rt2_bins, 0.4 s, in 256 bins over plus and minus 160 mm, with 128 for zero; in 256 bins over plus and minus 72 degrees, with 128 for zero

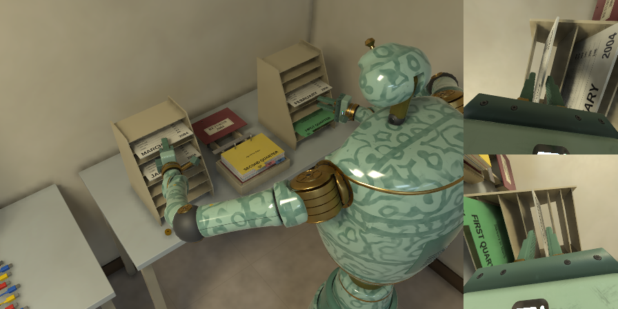R 581 -325 994, 93 36 -1, 1 0 100, 22. L 667 334 1075, 94 -34 1, 1 -2 -100, 22. Base. Camera -390 722 2041, 62 -38 -69, -57 -82 -6

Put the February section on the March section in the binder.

0 128 128 128 128 128 128 203 129 127 128 128 128 128 254 128 128 128
